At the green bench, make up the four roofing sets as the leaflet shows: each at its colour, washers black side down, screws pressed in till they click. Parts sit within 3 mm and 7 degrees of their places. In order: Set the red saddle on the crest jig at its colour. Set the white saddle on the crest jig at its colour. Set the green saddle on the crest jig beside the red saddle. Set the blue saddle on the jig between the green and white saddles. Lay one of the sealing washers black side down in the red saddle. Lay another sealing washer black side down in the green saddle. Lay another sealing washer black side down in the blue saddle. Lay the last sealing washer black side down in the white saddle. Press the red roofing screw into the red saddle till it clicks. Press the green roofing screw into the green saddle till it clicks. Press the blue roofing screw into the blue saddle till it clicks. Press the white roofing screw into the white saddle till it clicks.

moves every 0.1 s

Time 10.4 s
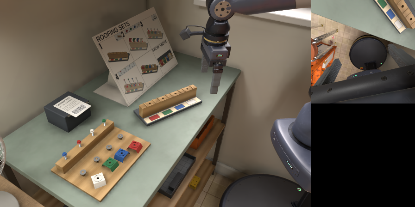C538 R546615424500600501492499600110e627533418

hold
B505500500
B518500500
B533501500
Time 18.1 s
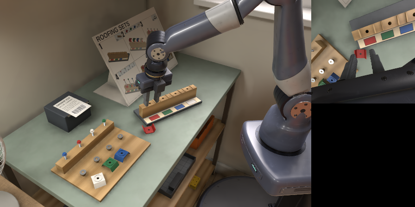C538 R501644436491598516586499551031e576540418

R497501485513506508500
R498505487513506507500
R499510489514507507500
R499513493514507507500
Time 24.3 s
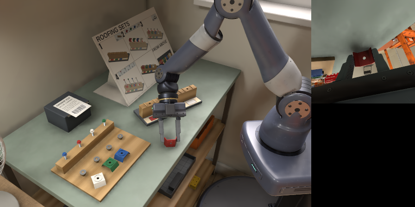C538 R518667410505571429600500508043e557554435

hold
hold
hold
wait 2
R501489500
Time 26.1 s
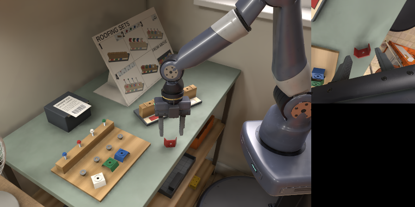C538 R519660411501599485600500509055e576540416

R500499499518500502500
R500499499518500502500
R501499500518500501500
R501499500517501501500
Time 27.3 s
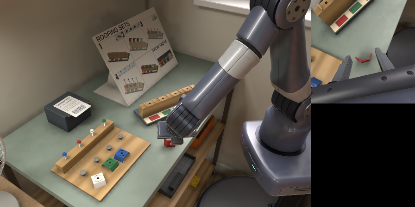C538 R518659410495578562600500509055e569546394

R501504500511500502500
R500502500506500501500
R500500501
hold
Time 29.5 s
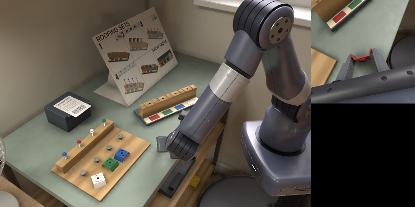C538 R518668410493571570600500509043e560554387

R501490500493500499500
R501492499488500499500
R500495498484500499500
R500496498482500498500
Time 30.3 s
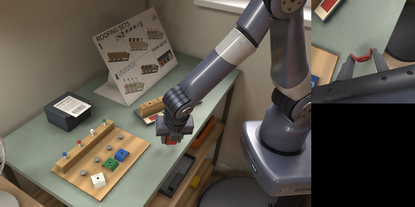C538 R518664408498596529600500509043e572543402

R501498500481500499500
R501498501481500499500
R500498501481500498500
R500498501482500498500
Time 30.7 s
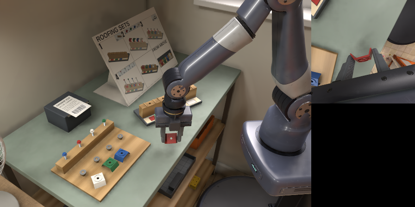C538 R518663409500600501600500509043e574541410

R500499501482500498500
R501499500481500498500
R501499500481500499500
R501499501481500499500
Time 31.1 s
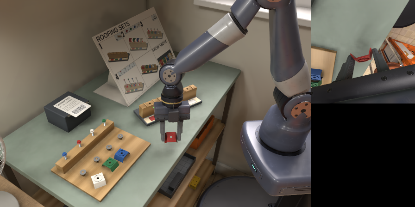C538 R518663409502596473600500508043e572542417

R500499501482500498500
R500499501482500498500
R501499501482500498500
R501499501481500499500
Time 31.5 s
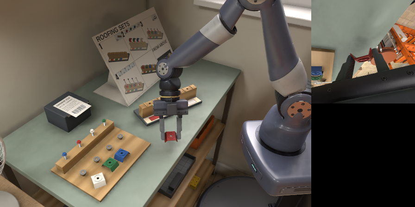C538 R518663409504585447600500508043e567545425

R500500501482500499500
R500502500484500499500
R501504500487500499500
R501503500493500499500
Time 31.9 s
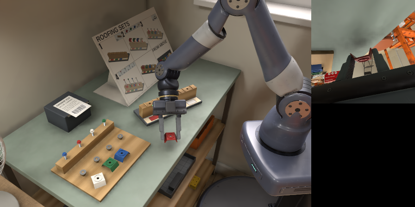C538 R518664409505571430600500508043e560551433

hold
hold
R501505500
R501511500
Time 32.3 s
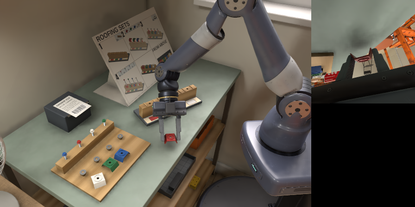C538 R518666409505571430600500508043e559553434

R501511500
R501508500
R501505500
R500502500500500500512
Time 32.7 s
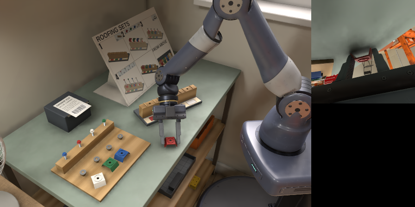C538 R519669409506571430600500508043e556555434

hold
hold
hold
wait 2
R501489500
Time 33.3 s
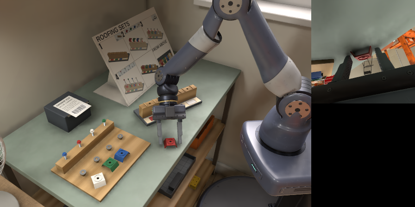C538 R518669409506571430600500508055e556555434

R501480501501499500500
R502483501503494501500
R503491501505489501500
R503495501507486501500
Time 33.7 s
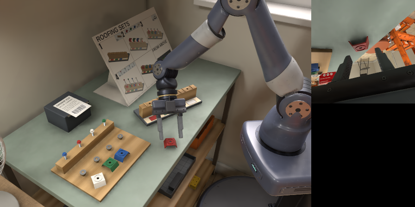C538 R519663409511574434599500516055e560551432

R503496501507484502489
R503497502508484503500
R504497502508484503500
R503496502507483503500
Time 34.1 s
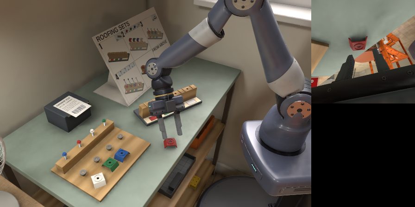C538 R520661410521581445593500537044e561550427

R503497503507483504500
R503498502507484504500
R504497502507484505500
R504497502507484505500
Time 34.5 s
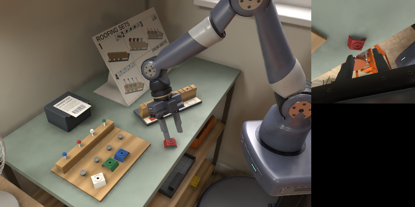C538 R521660411529587461581500559044e563548422

R504498501506484505500
R503499501505484506500
R504498501505483507500
R504499501505483507500
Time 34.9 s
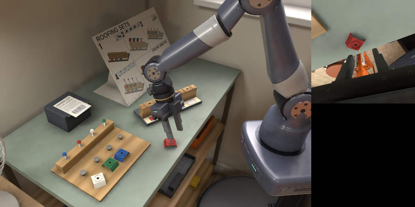C538 R523659412528593478560500580044e566545418

R503500501505484507500
R503500500504484507500
R503500500504484507500
R503501500503484508500
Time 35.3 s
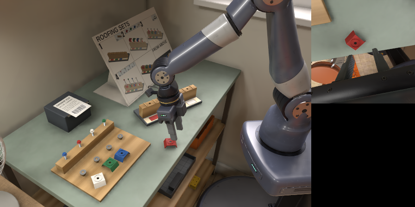C538 R524660412522597491538500592044e571542415

R503501500502484508500
R503501500502484508500
R502502500502484508500
R501502500501483508500
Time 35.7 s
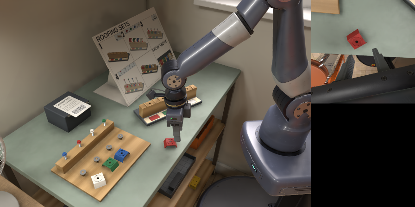C538 R525661412511599498514500599044e576540413

R501503500501484508500
R501504500500487507500
R501505500500490505500
R500504500500494503500
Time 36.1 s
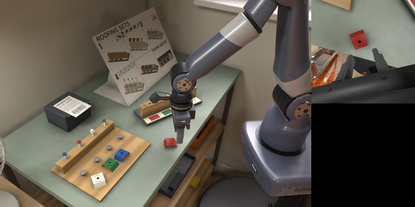C538 R525662411501600500494500600044e578539412

R500501500
hold
hold
R500508501
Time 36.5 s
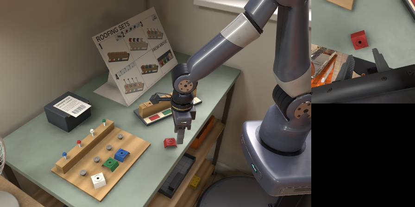C538 R525663411500600500492500600044e579539412

R500516501
R500516501
R500512500
R500507500
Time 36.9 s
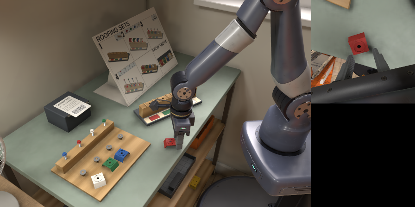C538 R525669411500600500492500600044e573541412

R500503500
hold
hold
R501500501500500500486
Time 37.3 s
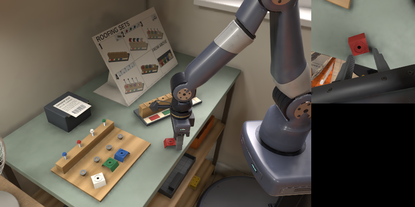C538 R524670411500600500492500600044e572541412

hold
R500499500
R500499500
hold
hold
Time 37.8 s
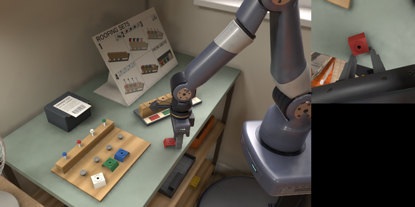C538 R524670411500600500492500600033e572541412

R500489501500504500505
R500477501500509500500
R499472502500513500500
R498472504500515500500
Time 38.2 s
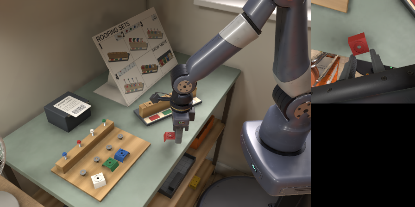C538 R524664412500600500501500600033e579539413

R496473508500516500500
R494475511500517500500
R491478514500517500500
R489481517500517500500
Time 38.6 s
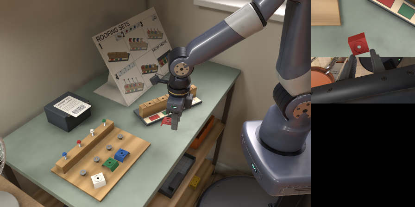C538 R521651416500600500529500596033e585536414

R487486520500517500500
R485490523500517500500
R485494524500516500500
R485497524500517500500
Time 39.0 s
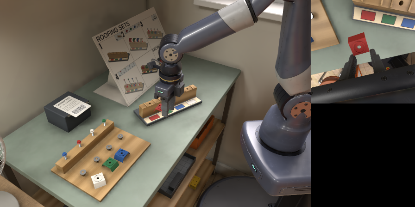C538 R515646426500600500553500585033e583537417

R485500524500517500500
R484501525500516500500
R484501525500516501500
R485502523501517501500
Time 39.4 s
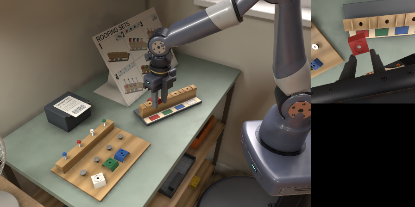C538 R508647437500600500573500569033e576540422

R487505521501515500500
R490508517500511500500
R494506510500506500500
hold
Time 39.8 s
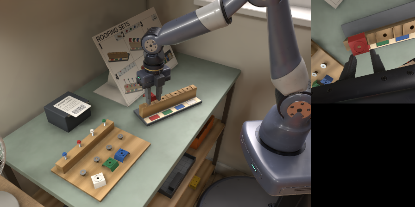C538 R503649444500600500584500555033e571543425

hold
hold
R501499500
R501501500
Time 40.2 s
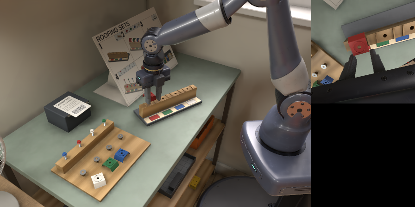C538 R503649444500600500584500555033e571543425

R502509499503501496500
R503516498506502492500
R502516499505501493500
R502511500
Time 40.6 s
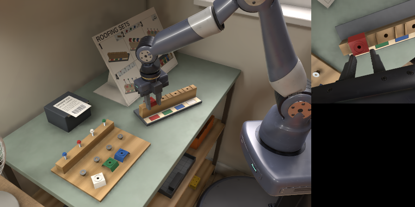C538 R504655444509599506584489553033e566546424

R501506500
R500504499499500501500
R499503500497500505500
R500502501495500508500
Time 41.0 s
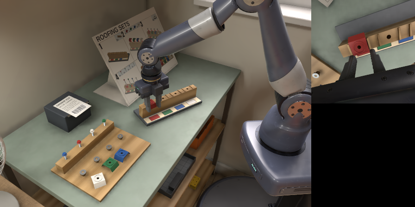C538 R504657443504600503584495554033e565546425

R500501500496500506500
hold
hold
hold
R501499500500500500510
